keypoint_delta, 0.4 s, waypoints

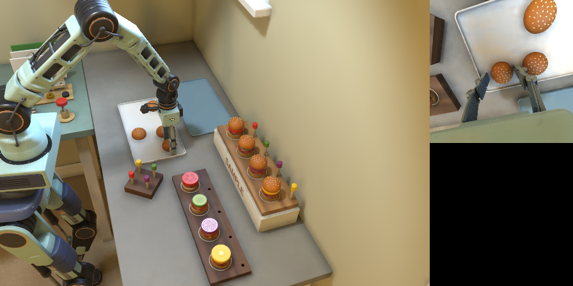R -127 1016 1071, 1 100 0, -36 0 93, 70. Base. Camera 1044, 3 69 73, 100 -4 0

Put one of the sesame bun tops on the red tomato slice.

R500500500491500521507500480 B500500500
